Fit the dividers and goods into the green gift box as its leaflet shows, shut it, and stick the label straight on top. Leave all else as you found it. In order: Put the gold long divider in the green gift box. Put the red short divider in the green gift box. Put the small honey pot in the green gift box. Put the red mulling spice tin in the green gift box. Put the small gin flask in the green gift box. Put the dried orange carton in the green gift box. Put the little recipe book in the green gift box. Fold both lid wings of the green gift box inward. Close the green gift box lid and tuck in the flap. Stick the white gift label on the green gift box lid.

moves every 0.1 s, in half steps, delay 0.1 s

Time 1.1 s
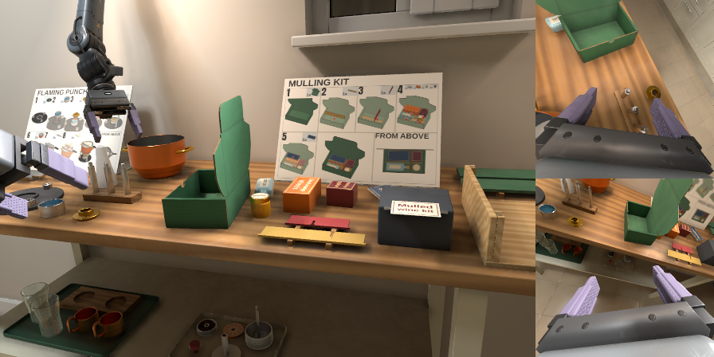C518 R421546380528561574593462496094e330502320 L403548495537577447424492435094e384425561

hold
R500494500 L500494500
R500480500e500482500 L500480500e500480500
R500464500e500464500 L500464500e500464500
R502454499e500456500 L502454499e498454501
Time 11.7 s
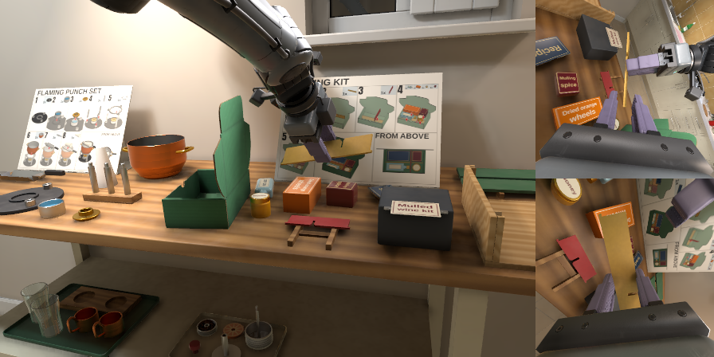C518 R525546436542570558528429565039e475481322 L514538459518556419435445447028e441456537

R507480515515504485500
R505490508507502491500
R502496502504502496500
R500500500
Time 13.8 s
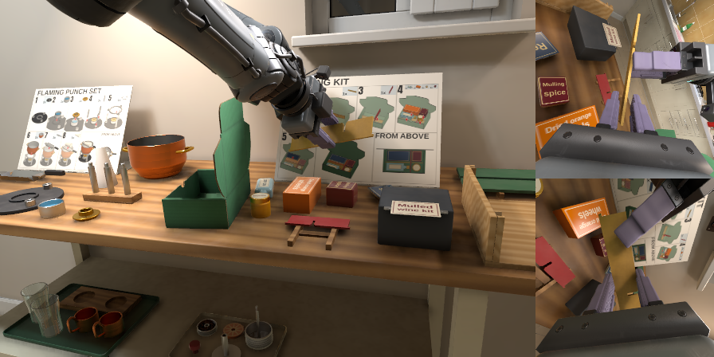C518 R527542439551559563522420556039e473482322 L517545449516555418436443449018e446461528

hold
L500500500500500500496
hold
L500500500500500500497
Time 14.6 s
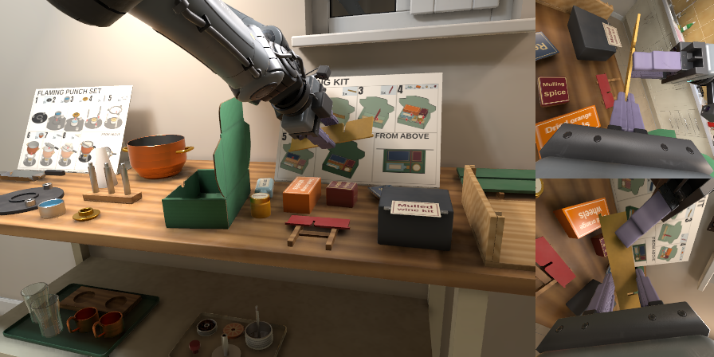C518 R527542438551559562523421557039e473482322 L517545449516556418436443449003e446461528

L498500500498500500505
hold
hold
hold
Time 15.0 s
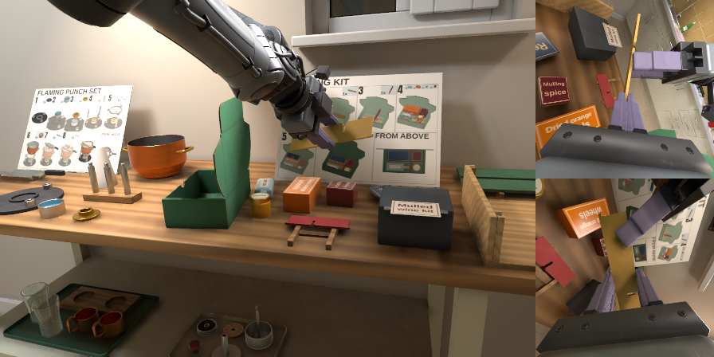C518 R527542439551559562523421557039e473482322 L516545449516555418436443449003e446461528

hold
hold
R500500500502500500517
hold
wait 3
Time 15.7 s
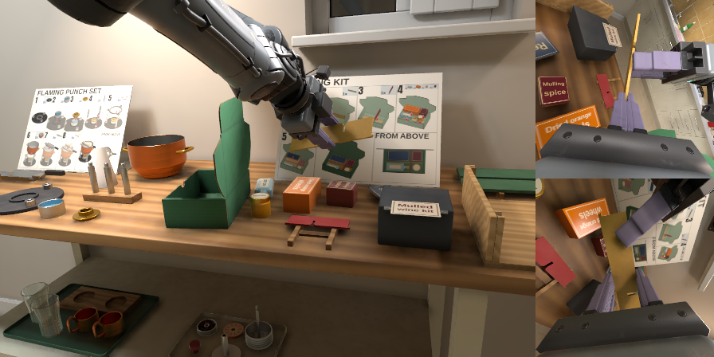C518 R527542439551559563523421557052e473482322 L516545449516555418436443449003e446461528

R500500500
hold
hold
R496494494
R487484483
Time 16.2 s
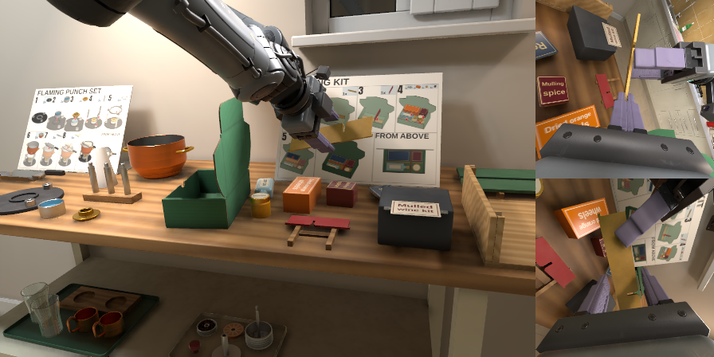C518 R527542438551559563522420556056e473482321 L516545449516555418436442449003e446461528

R475476468498498500500
R464474457498496500500
R451488446494488500500e495460440 L496492500502502500500
R441512439490476499500 L484480499504504498500
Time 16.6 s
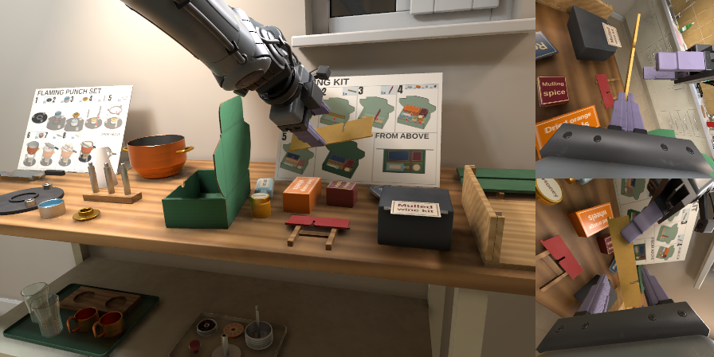C518 R519537429548561564520422559056e471476311 L516544449515555418436443449003e446461529

R441524437488470499500 L474464500504508496500
R443528442488472501500 L460452499505512494500
R456522455490478501500 L452438498509514493500
R467516469494484500500 L442426499509518491500
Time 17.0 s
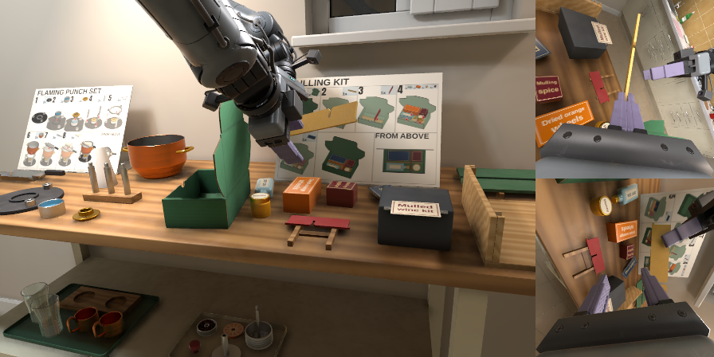C518 R507543416535566566507428569056e470467300 L508534449512559420429449451003e441455537

R480508482496490500500 L436420501511520491500
L432422502513522491500
L426430506515526487500
L417446515519534484500
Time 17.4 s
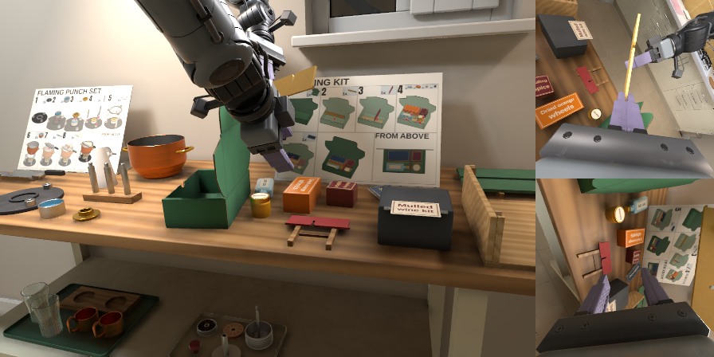C518 R504544414532567567504429570056e470465299 L493517449505566425418460460003e435444547

R500502500 L414466525521538482500
L420486531522540480500
L423508536524540480500
L427524540524540480500e485476513
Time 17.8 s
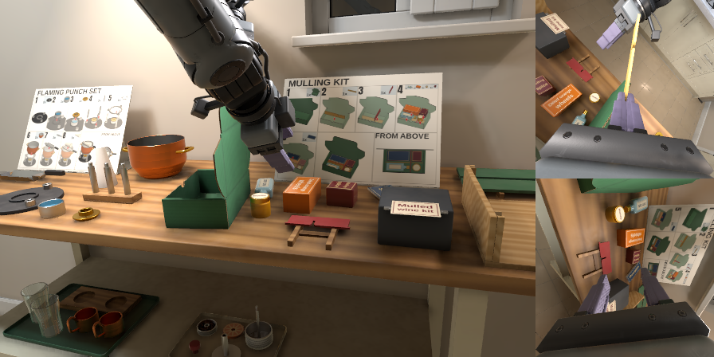C518 R504544414532567567504429570056e470465299 L474513456495579438404479481003e430436552

L435542543522538480500
L446562549523536482500
L460580547519530486500
L479592542513520489500
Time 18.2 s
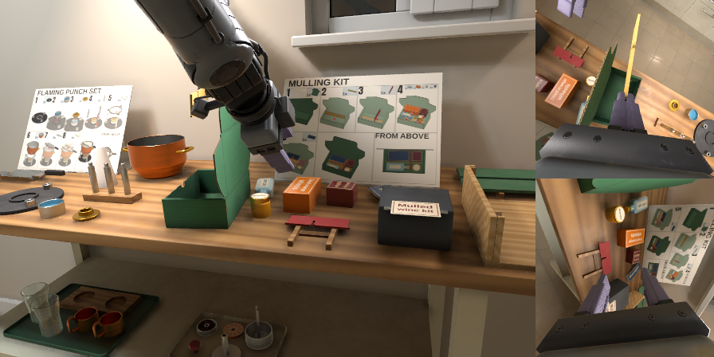C518 R504544414532567567504429570056e470465299 L462526466492588454400494505003e427436553

L491598539509512493500
L497598536507510493500
L500588530505508494500
L500574526504508496500
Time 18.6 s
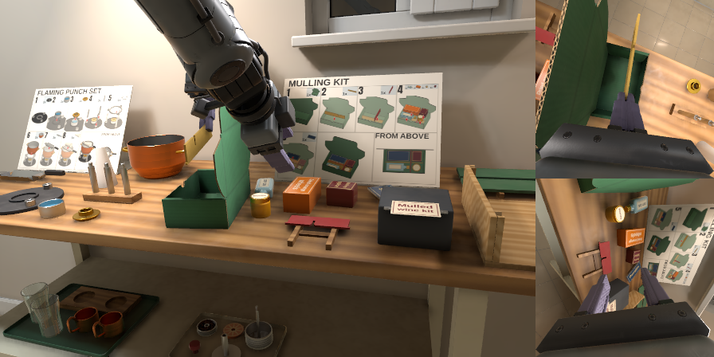C518 R504544414532567567504429570056e470465299 L461547474493591459401498514003e426443551

L502556522504506498500e509516489
L501540516504504498500e511510491
L501524508
L498510502
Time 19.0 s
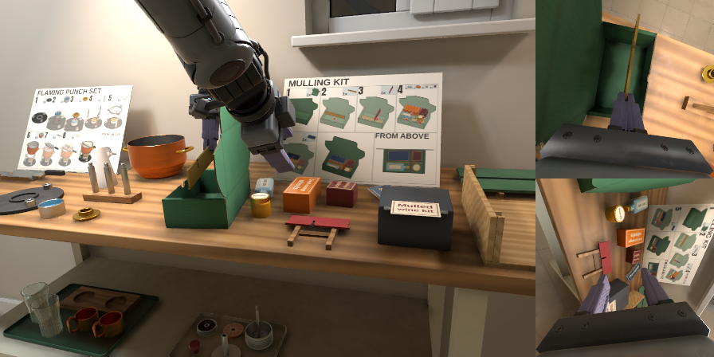C518 R504544414532567567504429570056e470465299 L461557477493592461401500517003e428446549

hold
hold
L498512498
L498526498500498500500
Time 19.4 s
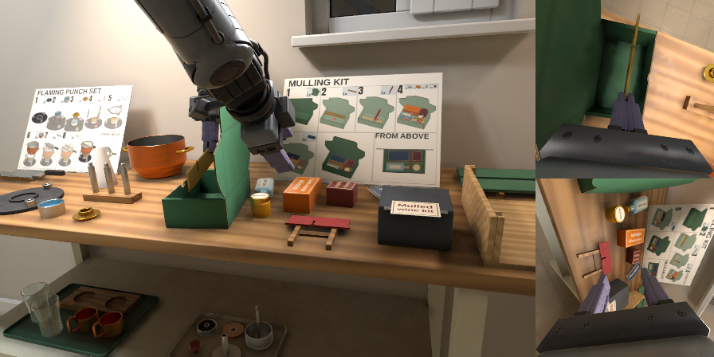C518 R504544414532567567504429570056e470465299 L461558477493592462401500517003e428447548

L498528494
L500524494
L500524494
L500526498
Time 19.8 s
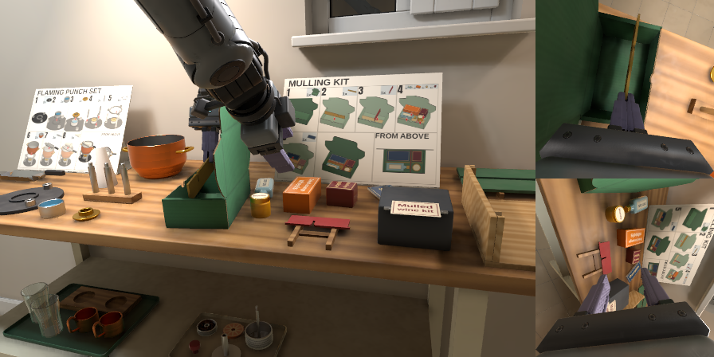C518 R504544414532567567504429570056e470465299 L461564476493592461401500516003e429451546

L498526500498500500500
L500526502496500500500
L500526504494500500500
L500526504492498501500
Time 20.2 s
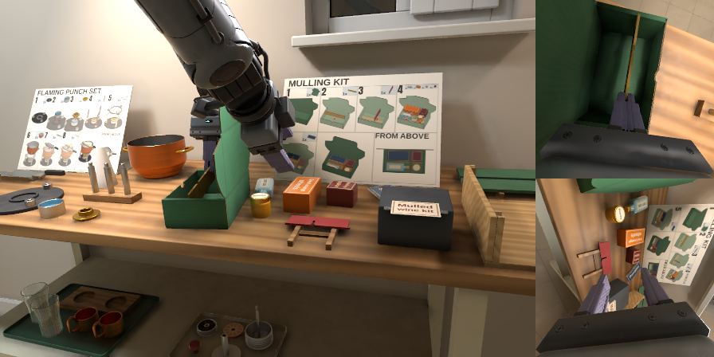C518 R504544414532567567504429570056e470465299 L461570476493591459401500516003e430454544

L500526504490500501500
L500526504490500501500
L500526502492500501500
L500524502494500500500
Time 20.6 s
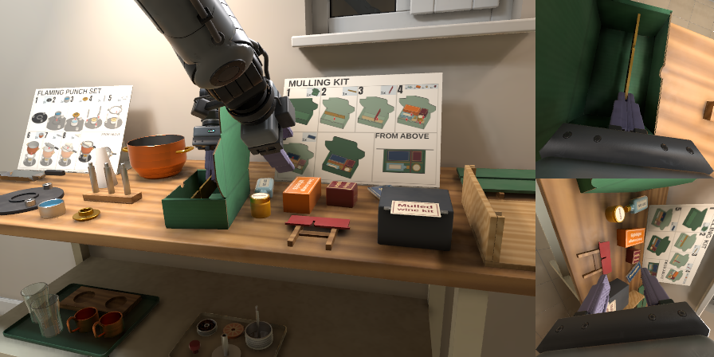C518 R504544414532567567504429570056e470465299 L461576477492588452401500516003e430457542

L502522502496500500500
L500518500e513506491
L498510500
hold
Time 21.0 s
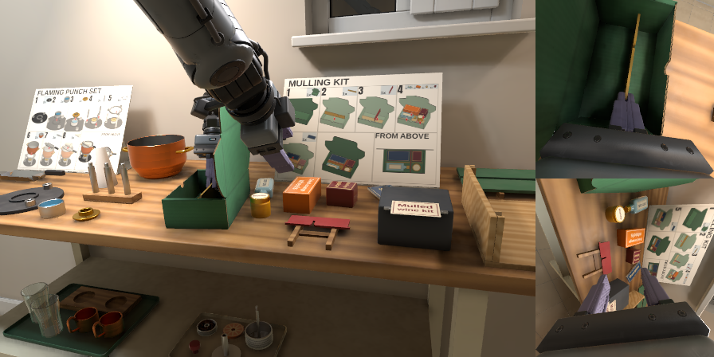C518 R504544414532567567504429570056e470465299 L461580477492587451401500516003e432459540

hold
L500500500
hold
L500498500
L502498500
L506500500
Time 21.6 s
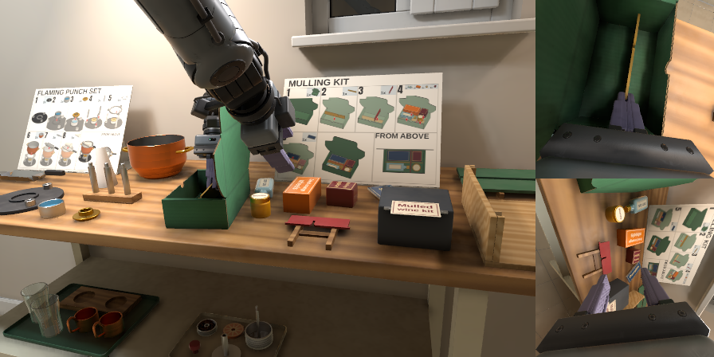C518 R504544414532567567504429570056e470465299 L461580477492587451401500516003e431459540

L510502497
L508504497
hold
hold
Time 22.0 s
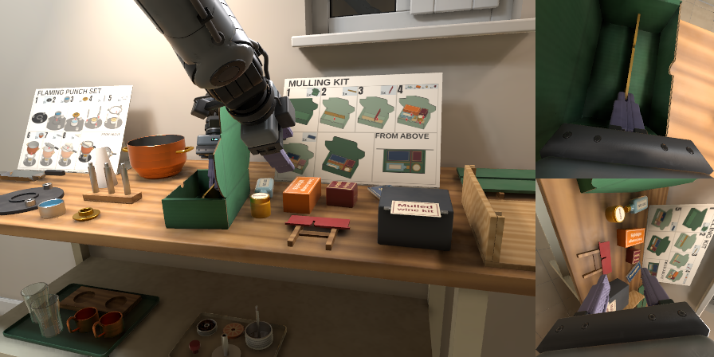C518 R504544414532567567504429570056e470465299 L462580477492587451401500516003e433459540

hold
hold
L498504500
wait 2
R500502502496494494504 L498504498500500502515
R500506504489486489500
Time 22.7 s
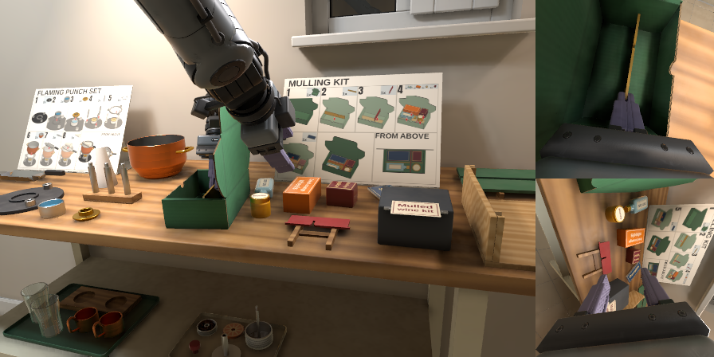C518 R504544414532568566501430571056e470465299 L462580477492587451401500516003e433459539

R502510506481480486500
R503514508476474482500 L498502500
R505514510474468478500 L498492506
R507516509472466474500e528506524 L501476512
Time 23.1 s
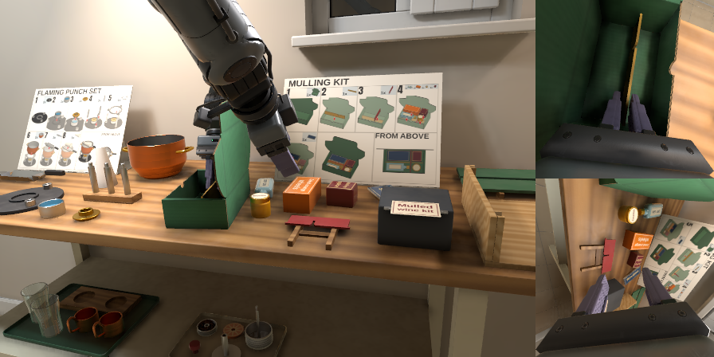C518 R505547416529574561477444580060e474467302 L462580477491587451401499516018e432459540

R507516511470466474500e528506528 L505462516
R505516512470466476500 L503456516
R505516510470466478500 L501452512
R505516510470464478500 L500454504
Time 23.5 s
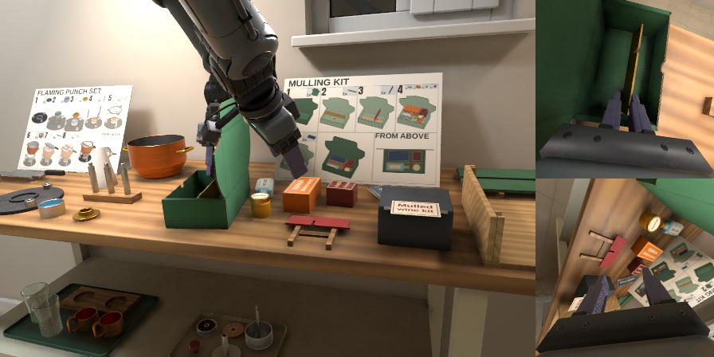C518 R506551418529581551448469579060e479469309 L463570481492587451401500516018e430452545

R505514510472464480500 L500462500
R505516510472462482500 L500474498
R505516510472462482500 L500486500
R505514510472462482500
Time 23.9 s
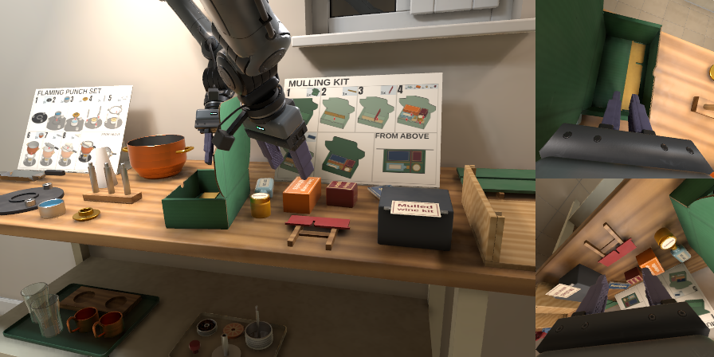C518 R507554420528587541423495564060e485470316 L463564481492587451401499516018e429449547

R505514508471460484500e533500539
R505514510471458486500
R507514509473460488500
R503516510473460488500
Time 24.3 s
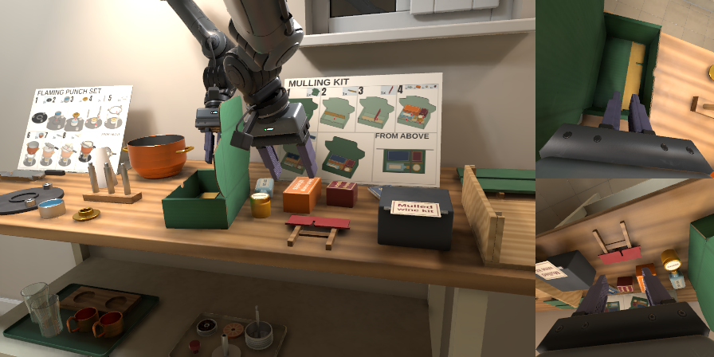C518 R509557422527591531408515536060e491471325 L463564481492587451401499516018e429449547

R505516508471460486500
R507514509471460488500
R505514510473458488500
R505512510473458490500
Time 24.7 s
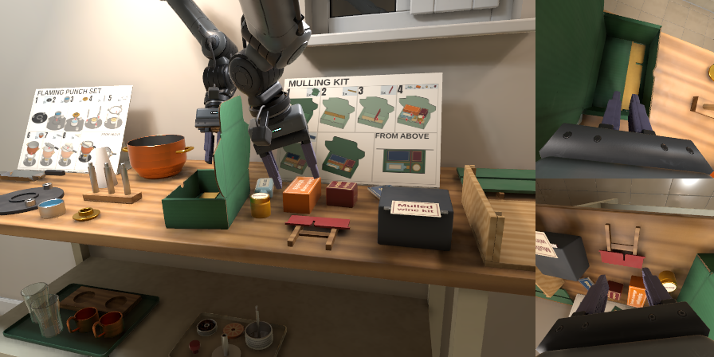C518 R510560425528594520404529501060e496471335 L463564481492587451401499516018e429449547

R505514508471458490500e525496556
R507514509471458492500
R507512509473458492500
R505512510473458494500
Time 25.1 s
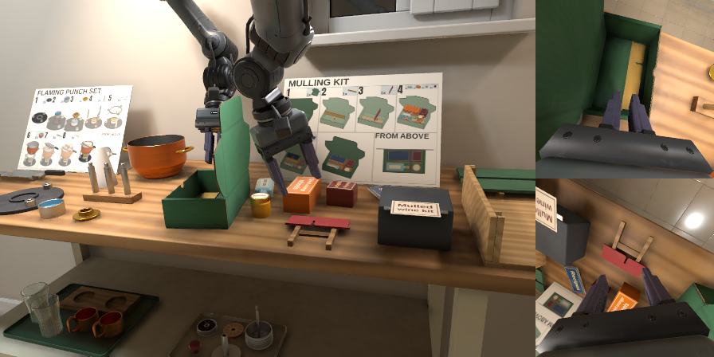C518 R511563426530595510412531463060e501470347 L463564481491587451401499516018e429449547

R505514508472458496500
R505512510472458496500
R505512510472458496500
R505512510472458498500
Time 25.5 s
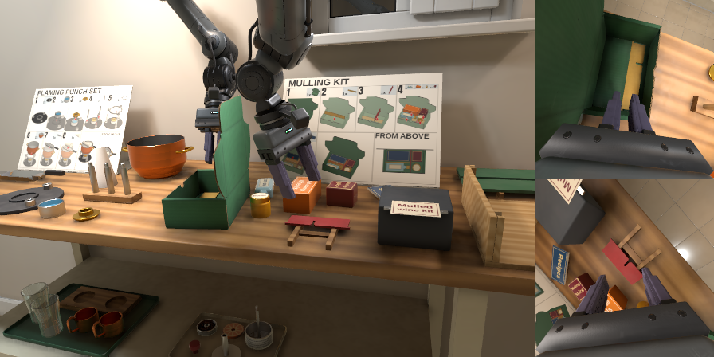C518 R512566428532595499431522431060e503469359 L463564481491587451401499516018e429449547

R507512509472458498500
R507512507474458498500
R505510508476462500500
R505508508478468500500
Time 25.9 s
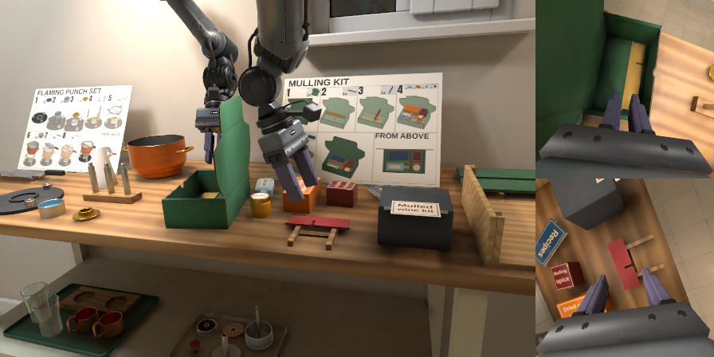C518 R513569430534594490457506410060e503468371 L463564481491587451401499516018e429449547

R503506508484476499500e497490540
R502504504488484499500
R502502500494492498500
hold
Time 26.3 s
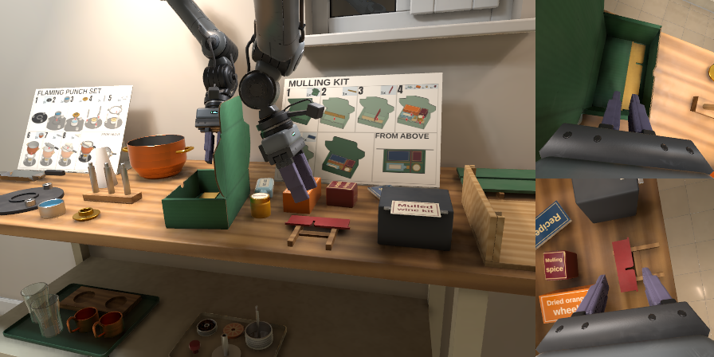C518 R514570431536592486469498405060e502466377 L463564481491587451401499516018e429449547

hold
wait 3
R498500500
hold
hold
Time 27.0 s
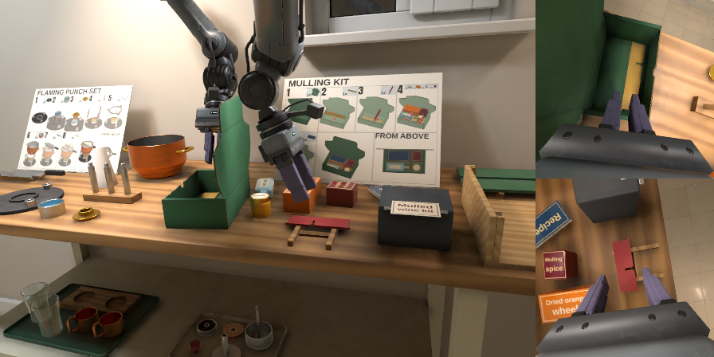C518 R514570431536592486469498405060e502466377 L463564481491587451401499516018e429449547

hold
R498514500500500500496
R494526500502500498500
R492534501
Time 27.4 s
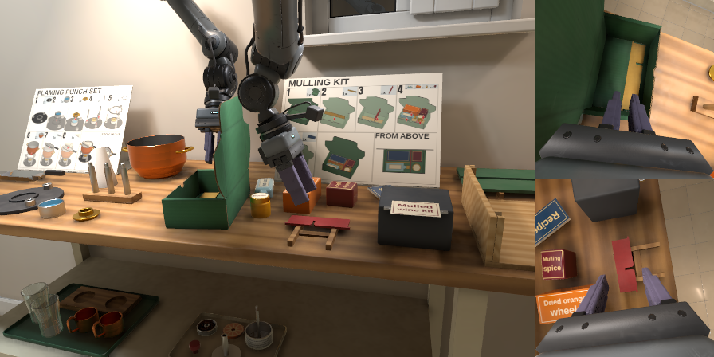C518 R513573431537592487469499405060e501467378 L463564481492587451401499516018e429449547

R494536500502500498500
R498532500502500498500
R498528500502500498496
R500524500
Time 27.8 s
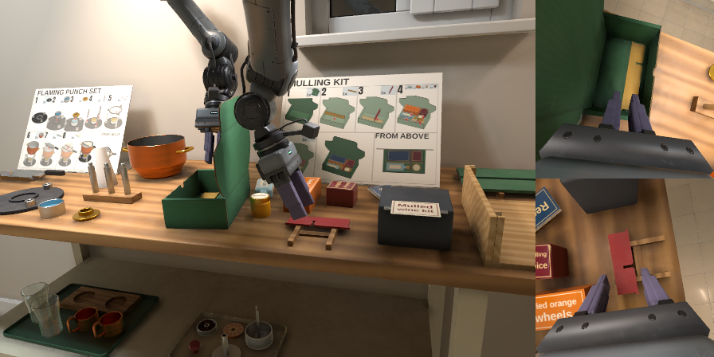C518 R513580431538591488469500405052e498470379 L463564481491587451401499516018e429449547

R500520500
R500512500
hold
hold
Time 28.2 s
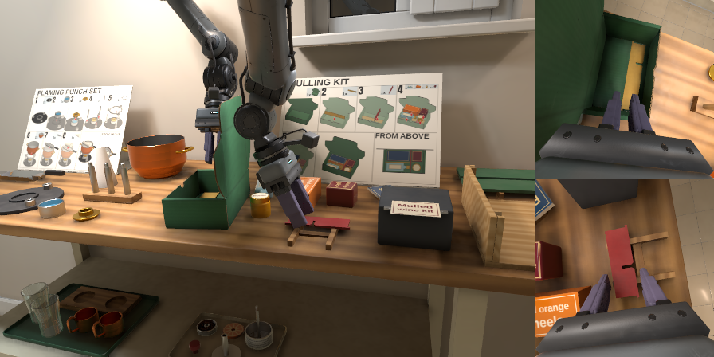C518 R512583431539591488469500405052e497471380 L463564481491587451401499516018e429449547

R500500500500500500496
hold
hold
hold
R500500500500500500496
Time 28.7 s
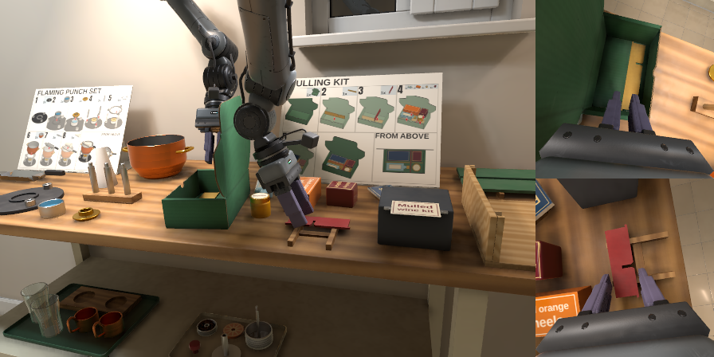C518 R512583431539591488469500405048e497471380 L463564481491587451401499516018e429449547

hold
R500500500500500500496
hold
R500500500500500500496
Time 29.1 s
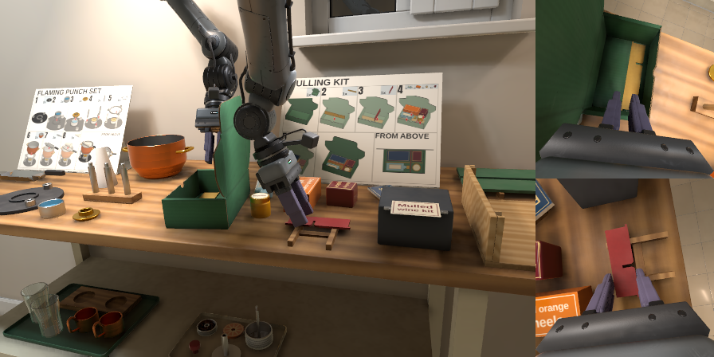C518 R512583431539591488469500405040e497471380 L463564481491587451401499516018e429449547

hold
R500500500500500500496
R500500500500500500505
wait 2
R500500500500500500515 L493508489500500500495
L486518475
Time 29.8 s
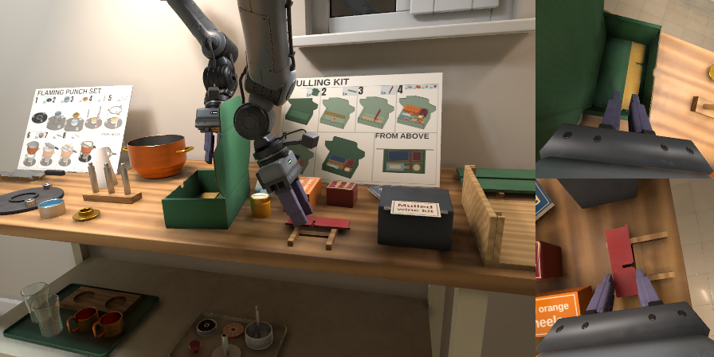C518 R512583431539591488469500405039e497471380 L462565480492587451401499516018e429449547

L479526462
L476532454
L472538448500500498496
R500498500 L472540446
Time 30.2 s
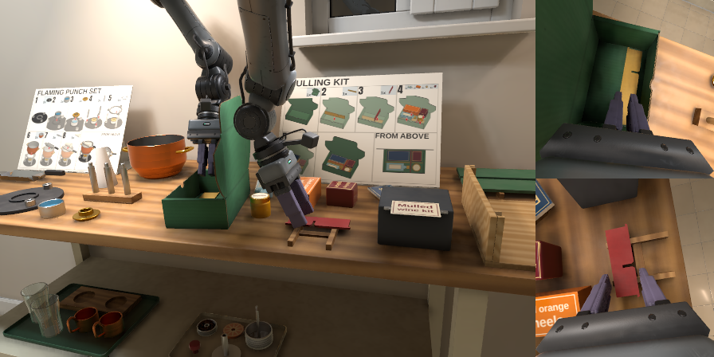C518 R512583431539591488469500405054e497471380 L457572470492587451401500516008e430456543

R500486500 L478540454500500500497
R500470500 L487538465
R502458500 L494534478
R502452500 L497528488
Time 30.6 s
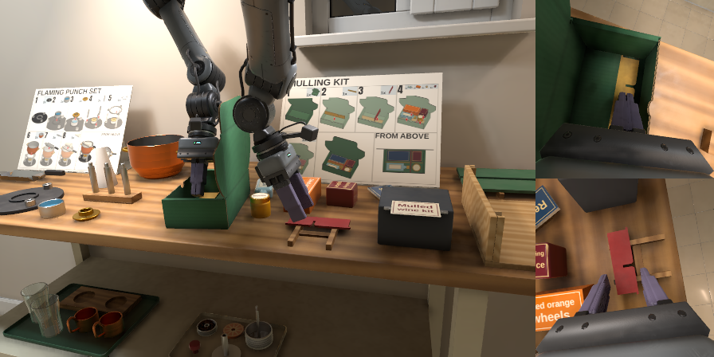C518 R512577431539591488469501405054e499469378 L454580462492587451401500516000e431463537

R500460500 L500524496
R500472500 L502520500
R500486500 L508512499
R502496500 L516506497
